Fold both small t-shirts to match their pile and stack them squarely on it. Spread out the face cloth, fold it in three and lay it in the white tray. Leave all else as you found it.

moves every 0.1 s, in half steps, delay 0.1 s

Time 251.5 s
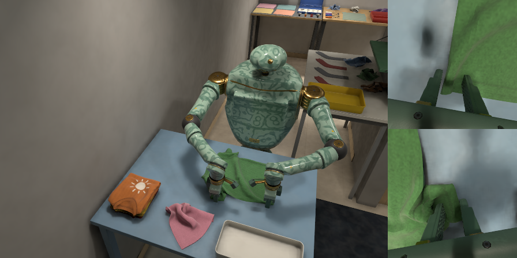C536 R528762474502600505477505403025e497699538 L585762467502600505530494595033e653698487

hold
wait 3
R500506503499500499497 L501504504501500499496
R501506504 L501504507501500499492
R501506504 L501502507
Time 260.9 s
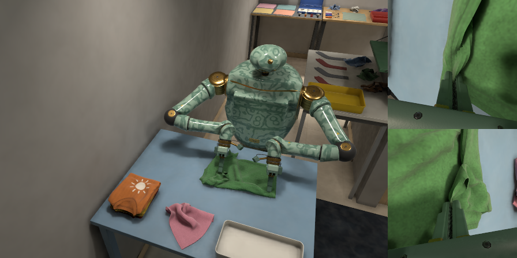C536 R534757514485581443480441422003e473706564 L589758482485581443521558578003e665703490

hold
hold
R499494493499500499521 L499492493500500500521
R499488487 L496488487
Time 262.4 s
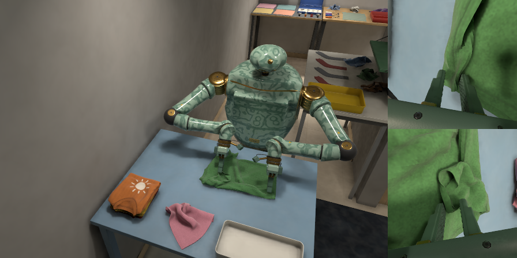C536 R534756513486583446479444420024e473705563 L589757481486584447521555581024e665701490

R504500516521500493500 L504500516521500496500
R507500518524500493500 L506500520525498495500
R507502521527500493500 L507500521527500493500
R507502521528500492500 L504502521528500492500
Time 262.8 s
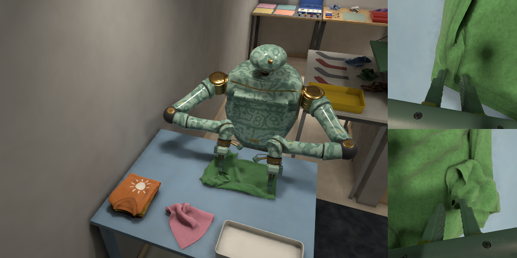C536 R535756516490591461477460411024e472702562 L590757485490592462523539589024e665699489

R507500521526502492500 L504502521526500492500
R504500521524500493500 L505500523524500493500
R504502521523500495500 L507500521523500495500
R506500520520500494500 L507498518520500494500
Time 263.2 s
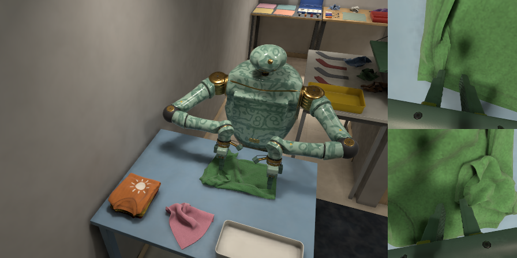C536 R536757521495598480475479405024e472699560 L591758490495598481525520595024e665697488

R507490518516500496500 L507490518516500496500
R506480520513500496504 L506480520513500496504
R507470521511500497500 L506468520511500497500
R507462521511500497500 L504458521511500497500
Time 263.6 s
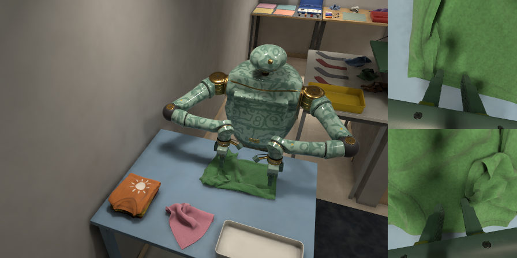C536 R537754525498600491475491404028e472696559 L592755494498600492525508596028e665694488

R507458518510500496500 L504456521510500496500
R506458517509500497504 L504458518509500497504
R503466514507500499500 L504466513507500499500
R503478509 L504476510504500499500
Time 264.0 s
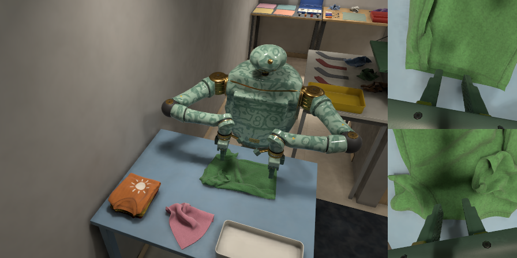C536 R538745529500600498475499403032e471687558 L593745498500600500525500597032e665686487

R501490504503500500500 L503488506
R500496503 L500496503
hold
hold
B499500500
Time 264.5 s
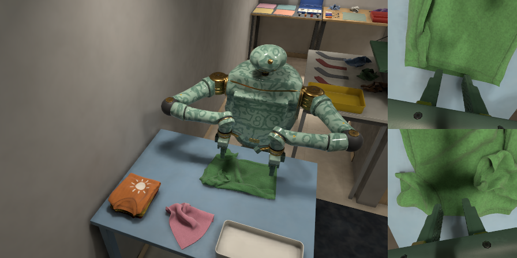C536 R539743530500600500475500403032e471686557 L593743499500600500525500597032e665685487

B491500500
B479500500
B473500500
R503496506 B478500500
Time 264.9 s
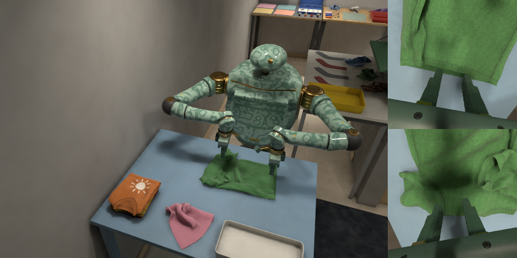C536 R541743535500600500475500403032e474686564 L595743504500600501525499597032e667685494

hold
hold
hold
hold
